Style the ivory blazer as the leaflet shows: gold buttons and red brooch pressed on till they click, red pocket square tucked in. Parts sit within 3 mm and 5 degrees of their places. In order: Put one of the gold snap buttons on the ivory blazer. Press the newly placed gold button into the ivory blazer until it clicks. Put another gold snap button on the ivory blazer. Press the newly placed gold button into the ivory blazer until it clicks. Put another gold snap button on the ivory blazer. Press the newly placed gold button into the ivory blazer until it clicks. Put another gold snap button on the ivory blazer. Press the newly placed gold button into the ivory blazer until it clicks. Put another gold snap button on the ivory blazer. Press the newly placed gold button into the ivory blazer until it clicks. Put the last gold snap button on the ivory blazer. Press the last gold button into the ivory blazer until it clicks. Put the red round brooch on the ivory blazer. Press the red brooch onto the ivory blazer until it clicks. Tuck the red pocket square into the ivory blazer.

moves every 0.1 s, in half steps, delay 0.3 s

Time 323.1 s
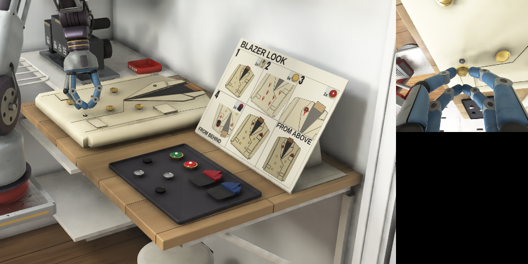C524 R425664668514594469592500540020t518484646i518520646m482506646r482494646e404540621

R500508500500498500500
R500506500
hold
hold
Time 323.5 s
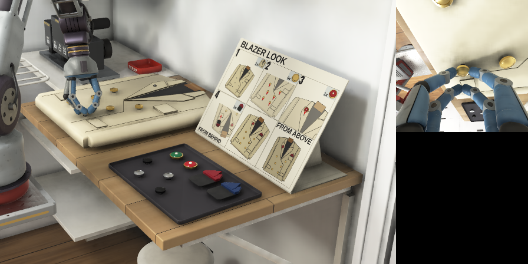C524 R425668669514594469592500540020t518484646i518520646m482506646r482494646e404542624

Rt500504498i500494498m500494497r500506497
Rt500501499i500498499m500498499r500502499
Rt500499500i500501500m500501500r500499500
hold
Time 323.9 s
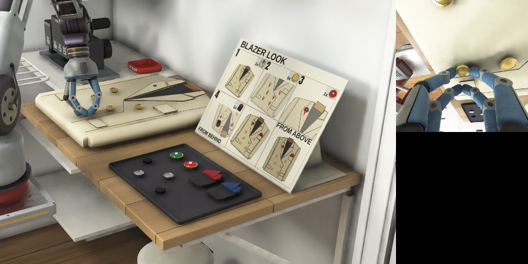C524 R425669669514594469591500541020t518484646i518520646m482506646r482494646e404542624

Rt500499500i500501500m500501500r500499500
Rt500499500i500501500m500501500r500499500
Rt500497500i500503500m500503500r500497500
Rt500494500i500507500m500508500r500491500
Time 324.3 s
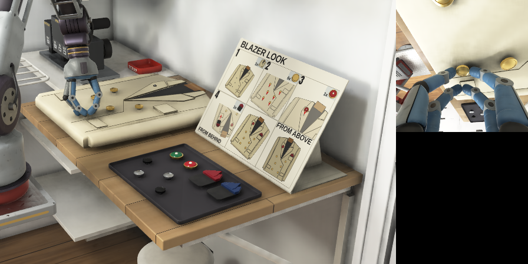C524 R425669669514594469591500541023t518482646i518521646m482507646r482492646e404542624

Rt500493500i500508500m500514500r500486500
Rt500496500i500505500m500514500r500487500
Rt500499500
Rt500501500i500499500
Ri500498500
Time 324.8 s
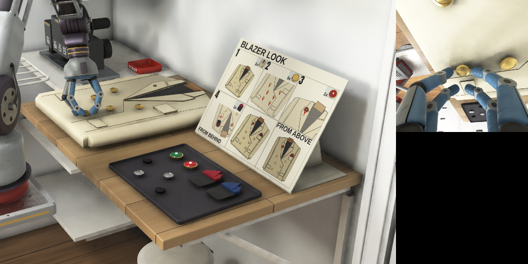C524 R425669669514594469591500541035t518476646i518527646m482515646r482485646e404542624

Ri500497500
hold
Ri500497500
hold
R500498500
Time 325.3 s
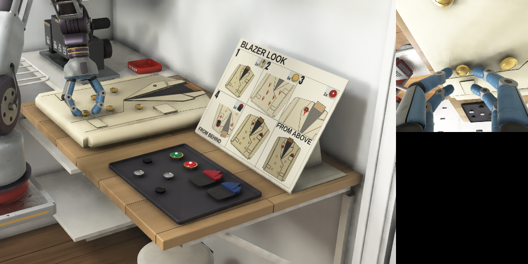C524 R425669669514594469591500541035t518476646i518527646m482524646r482476646e404542624

R500488500
R498476498
R489476494
R478484490
R475496489
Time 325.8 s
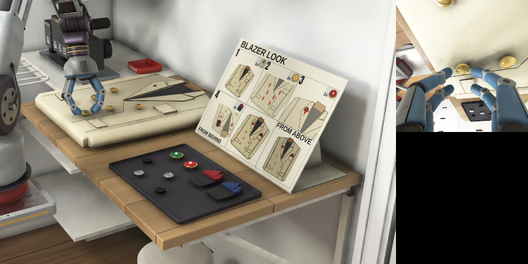C524 R425667668514594469591500541033t518476646i518525646m482524646r482476646e404542623

R480504490
R491512494
R498518498
R500518498
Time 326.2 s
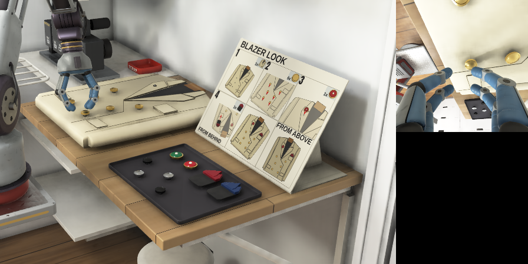C524 R420665666514594469591500541033t518476646i518525646m482524646r482476646e402539621

R500518498
Ri500501502
Ri500501503
Ri500501504
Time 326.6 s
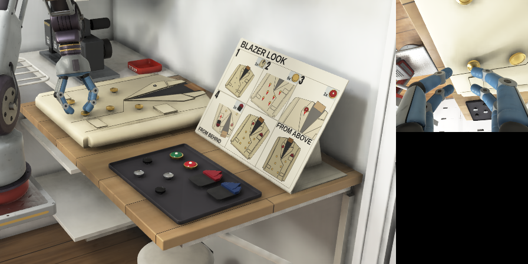C524 R420667666515594470591499540033t518476646i518524644m482524646r482476646e401539621

R498516498496500503500i500501504
R498514498t500497500i500505505m500503500r500497500
R500502498t500494500i500509505m500506500r500493500
R503486493496498503500t500493500i500513504m500508500r500492500
R528474478496494503500t500495500i500515503
R558468462498488502500i500506499m500503500
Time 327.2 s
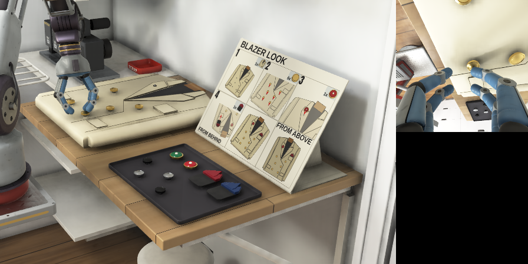C524 R420666666515594470592498540033t518475646i518524645m482525646r482476646e401539621

R578476450498486500500i500499498
R584486441498484500500i500496498
R588496440500484500500
R588498440500484500500
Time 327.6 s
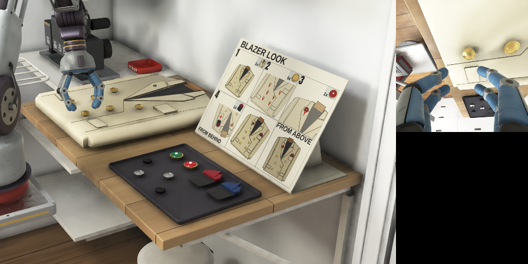C524 R426662662515594470590500544053t518468646i518537649m482532646r482468646e404536616

R588500440500484500500
R590500439500484500500
R588500440500484498500
R588500440500484498500
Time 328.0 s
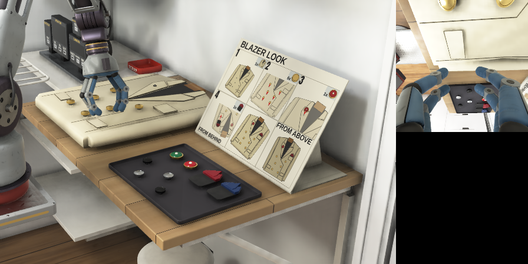C524 R445660649518594471584500554049t518468646i518533647m482532646r482468646e412531607

R588498442500484500500
R588500442500486500500
R588500440500484498500
R588500440500484498500
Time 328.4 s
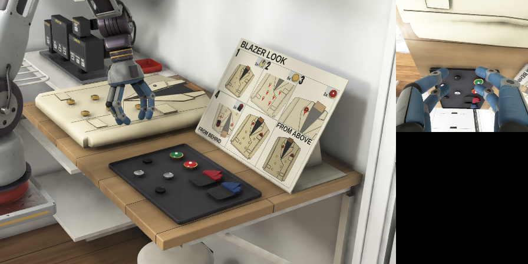C524 R465660635522594474577500564049t518468646i518533647m482532646r482468646e420529600

R588504442500484498500
R586514442500484500500
R579530448500486500500
R566546454500488498500
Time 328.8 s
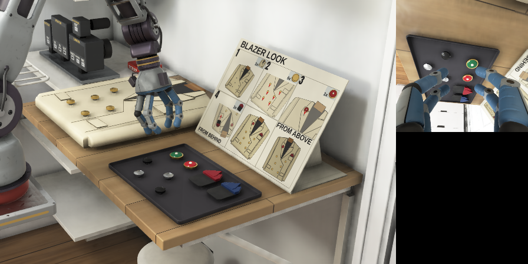C524 R484660622524594477569500573049t518468646i518533647m482532646r482468646e428529592

R540550474498492498500
R515542491
R502526500
R500512498
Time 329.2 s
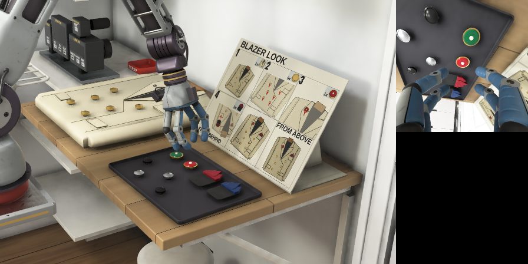C524 R502666611527594479561500580049t518468646i518533647m482532646r482468646e439532589

hold
hold
hold
R500514502t500503500i500496499m500497500r500503500
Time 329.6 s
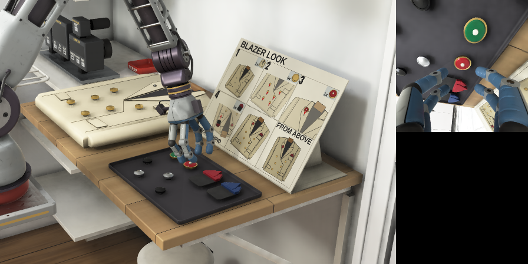C524 R503672609527594479559501580049t518468646i518533647m482532646r482468646e443536591

R500528502t500505500i500495499m500495500r500504500
R500530502i500495500r500504500
R500522500t500505500i500496500m500495500r500504500
R500514500t500505500i500496500m500495500r500504500
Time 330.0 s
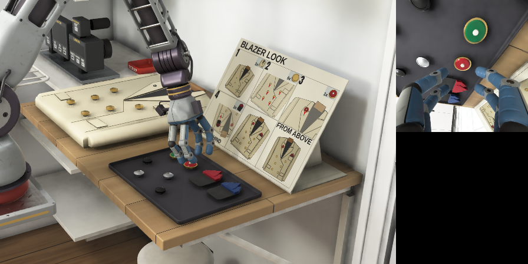C524 R503673609527594479559501580048t518468646i518532647m482532646r482468646e444537591

R502508500t500505500i500495500m500495500r500504500
Rt500505500m500495500r500504500
R500504498500500500500t500499500i500501500m500495500r500504500
Rm500496500r500504500
